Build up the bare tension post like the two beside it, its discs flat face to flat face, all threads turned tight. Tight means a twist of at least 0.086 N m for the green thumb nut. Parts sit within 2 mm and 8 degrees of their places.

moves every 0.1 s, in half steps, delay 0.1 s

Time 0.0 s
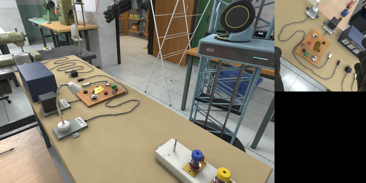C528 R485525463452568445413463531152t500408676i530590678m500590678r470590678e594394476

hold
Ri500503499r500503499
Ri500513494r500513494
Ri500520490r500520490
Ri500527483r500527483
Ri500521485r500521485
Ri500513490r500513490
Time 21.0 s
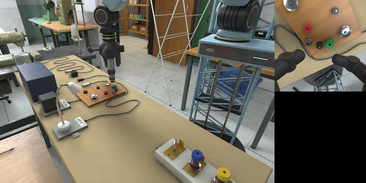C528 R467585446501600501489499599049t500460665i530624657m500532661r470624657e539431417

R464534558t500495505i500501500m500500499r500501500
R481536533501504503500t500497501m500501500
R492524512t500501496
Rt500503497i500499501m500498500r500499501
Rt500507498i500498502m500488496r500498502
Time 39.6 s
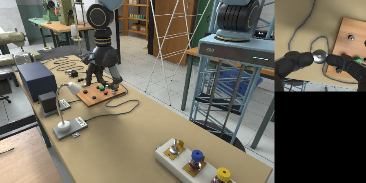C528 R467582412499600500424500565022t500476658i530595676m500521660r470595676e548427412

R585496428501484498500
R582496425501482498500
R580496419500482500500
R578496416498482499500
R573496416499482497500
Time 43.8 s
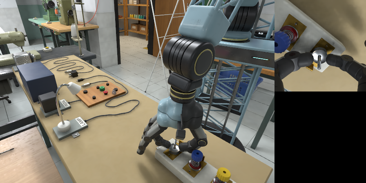C528 R527596340500600500403500525022t500476658i530595676m500521659r470595676e580432381

R502502501t500499500m500501500
hold
Rt500499500m500501500
Rt500498500i500505498m500502500r500505497
Rt500495500i500514493m500505500r500515492
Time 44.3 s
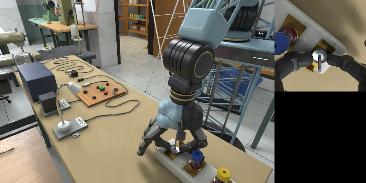C528 R527597340500600500403500525024t500475658i530595676m500522660r470595676e579433380

Rt500495500i500517491m500506500r500520489
Ri500516490r500519488
Ri500515489r500514490
Ri500511491r500509492
Ri500508494r500506495
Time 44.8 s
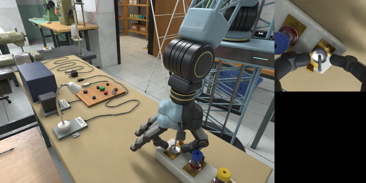C528 R527597340500600500403500525034t500470658i530619662m500528660r470620661e579433380

hold
Ri500502498
Ri500501499
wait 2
R500480500t500501500m500499500
R498458504t500503499i500498502m500496499r500499501
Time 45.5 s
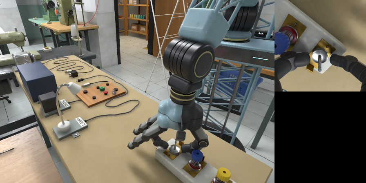C528 R527597340500600500403500525035t500469658i530624657m500528660r470624657e579433380

R495438520500496500500t500501500i500501500m500499500r500500499
R486436542500490500500t500503499i500498502m500497499r500499501
R475452572500482500500t500500501i500501499m500501501r500502498
R468472596500472500500
R463488607501466498500r500503497
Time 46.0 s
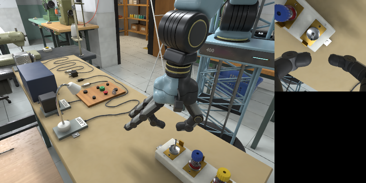C528 R524584348500600499402500518030t500472657i530622659m500525659r470622659e581423391

R461492606503464499500r500503497
R460498603502462501500
R460500598500462500500
R455500594501462498500
R453502590501462498500
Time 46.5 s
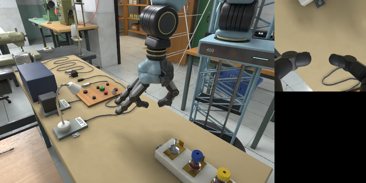C528 R514582375499600499401499484032t500471658i530623659m500526660r470622659e569417407

R451502585500462500500
R447502583500462500500
R445502580502462501500
R441502578502462501500
R438502576500462500500
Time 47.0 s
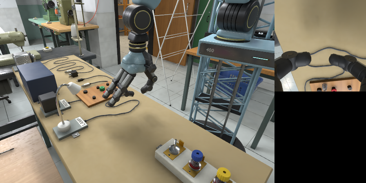C528 R498583399500600500415500447032t500471658i530623659m500526660r470622659e557416422

R433502576500462500500
R428504573500462500500e454514547
R423504573500462500500
R420506576500462500500
R415510576502464501500
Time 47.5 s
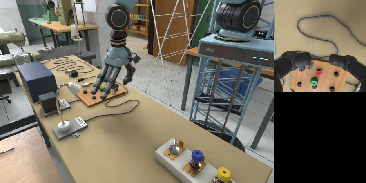C528 R479584418500600500439500421032t500471658i530623659m500526660r470622659e544419436

R419516569502468501500
R426524559499472502500
R446532545499482502500
R469534527499492502500
R489524508
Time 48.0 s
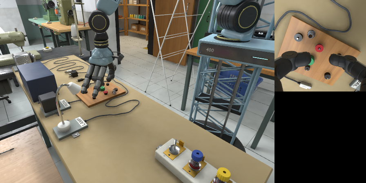C528 R461589433500600500459500409032t500471658i530623659m500526660r470622659e530428448

hold
hold
hold
R499514497
R498528499
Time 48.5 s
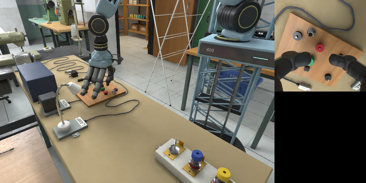C528 R460592434500600500460500409032t500471658i530623659m500526660r470622659e528430449

R498538499
R498536499
R501530498
R501520498
R502512501
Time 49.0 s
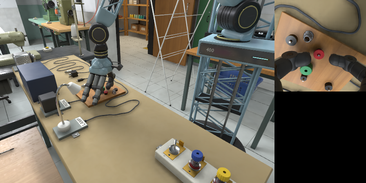C528 R459600433500600500459500409032t500471658i530623659m500526660r470622659e523435448

hold
R500500500
Rt500502500i500502498m500498500r500502498
Rt500506500m500495500
Rt500509500m500491500
Rt500511500m500490500r500503497
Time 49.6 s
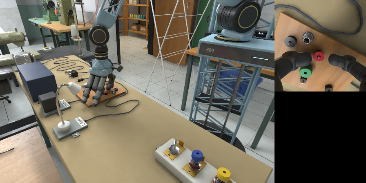C528 R459601434500600500460500409028t500473658i530622659m500525660r470622660e522436448

Rt500500499i500502498m500498499r500503497
Rt500496499i500503497m500499500
Rt500498499i500503497m500497499
Rt500502498i500500499m500493497r500501499
Rt500502500i500504497m500499500r500504496
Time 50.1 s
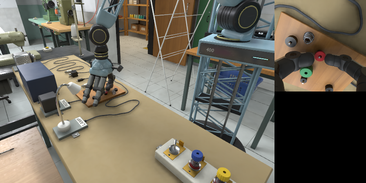C528 R459601434500600500460500409017t500477658i530621660m500517660r470620661e522436448

Rt500505500
Rt500502500i500505495m500498500r500505496
Rt500503498i500500499m500494497r500501499
Rt500504497i500495504m500491495r500496503
Ri500494505r500492506
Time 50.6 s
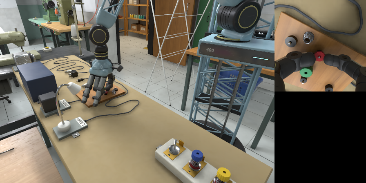C528 R459601434500600500460500409014t500479658i530620661m500516660r470622660e522436448

R500498500t500506497i500494504m500491496r500492506
Ri500496503r500492506
R500496500i500497502r500492505
Ri500495503r500492505
R500496500i500497502r500492505
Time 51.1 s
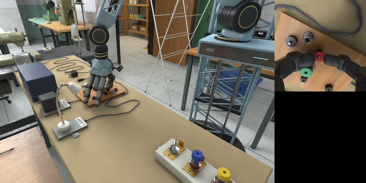C528 R459601434500600500460500409014t500479658i530611668m500515660r470611668e523436448

R500492500i500496502r500492505
R500486500i500496502r500494503
R502480501
R502474501i500496502
R500470500i500495502r500497501
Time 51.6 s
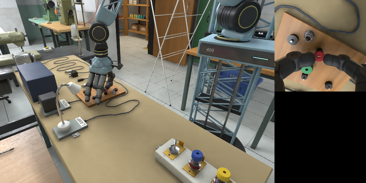C528 R459598434500600500460500409014t500479658i530604672m500515660r470599675e524434448

R498470499
R500482500i500496502r500496501
Ri500496502r500498501
R500500500
hold
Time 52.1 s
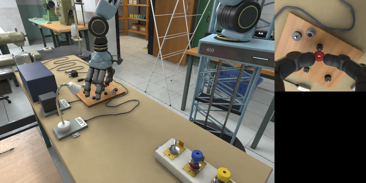C528 R460593434500600500460500409014t500479658i530598675m500515660r470595676e527431449

R501496498
R510482489500502500500
R521468475500506500500
R542462452502516501500
R561468432503526499500
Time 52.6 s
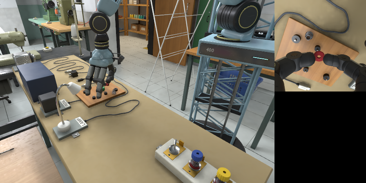C528 R461589431500600499458499409014t500479658i530595676m500515660r470595676e530428447

R570476418501534498500
R571482415500536500500
R571488417500538500500
R569490416500538500500
R565492418501538498500
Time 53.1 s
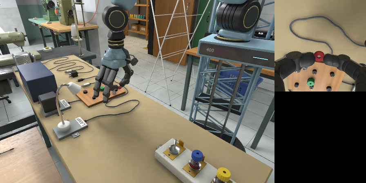C528 R481583410499600500430500428014t500479658i530595676m500515660r470595676e544420432

R562494419499538497500
R561494418498540499500
R556494419500540500500
R555494416500538500500
R553496417500538500500
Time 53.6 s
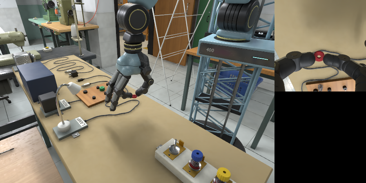C528 R497581388500600500409500457014t500479658i530595676m500515660r470595676e557418418

R553494417500538500500
R553494412500538500500
R552494410500538500500
R552496405498540499500
R553498403498538499500
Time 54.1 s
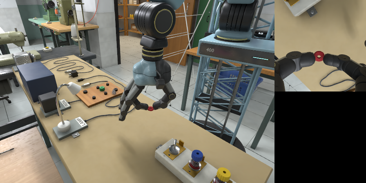C528 R512580366500600501400500492014t500479658i530595676m500515660r470595676e570418403

R552500401500536500500
R551506402500534500500
R544512412499528502500
R531520437499518502500
R519524462500510500500
